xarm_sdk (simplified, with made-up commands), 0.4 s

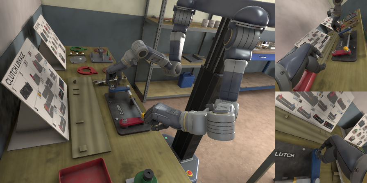R 519 -58 79, 2 1 -100, 94 -33 1, 6, tips 15 32 125, 15 61 126, 6 45 63, -10 43 56, -22 42 51. L 477 310 129, 27 -38 -88, -50 73 -47, 13, tips 15 -27 124, 16 -66 125, 6 -43 74, -10 -40 66, -21 -39 60. Base. Camera 741 694 527, -38 -77 -51, -92 36 15
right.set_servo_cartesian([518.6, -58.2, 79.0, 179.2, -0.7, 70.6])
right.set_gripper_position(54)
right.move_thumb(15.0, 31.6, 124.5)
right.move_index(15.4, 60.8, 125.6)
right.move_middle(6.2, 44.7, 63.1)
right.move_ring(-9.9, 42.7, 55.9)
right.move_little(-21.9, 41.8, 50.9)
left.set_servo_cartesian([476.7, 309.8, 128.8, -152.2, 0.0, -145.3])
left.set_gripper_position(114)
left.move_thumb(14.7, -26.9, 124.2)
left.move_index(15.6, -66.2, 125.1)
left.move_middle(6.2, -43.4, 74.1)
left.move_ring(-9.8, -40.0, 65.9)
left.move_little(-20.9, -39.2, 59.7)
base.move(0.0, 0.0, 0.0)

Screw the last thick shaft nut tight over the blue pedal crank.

right.set_servo_cartesian([518.9, -57.9, 78.4, 179.2, -0.6, 69.2])
right.set_gripper_position(69)
right.move_thumb(15.4, 29.6, 124.7)
right.move_index(15.4, 63.0, 125.8)
right.move_ring(-10.0, 43.0, 55.7)
right.move_little(-21.5, 41.9, 51.0)
left.set_servo_cartesian([476.9, 309.8, 128.6, -152.2, 0.0, -145.3])
left.set_gripper_position(113)
left.move_thumb(14.8, -26.8, 124.2)
left.move_index(15.4, -66.5, 125.2)
left.move_middle(5.7, -43.6, 74.3)
left.move_ring(-9.8, -40.0, 65.5)
left.move_little(-21.4, -39.3, 58.9)
base.move(0.1, 0.0, 0.0)
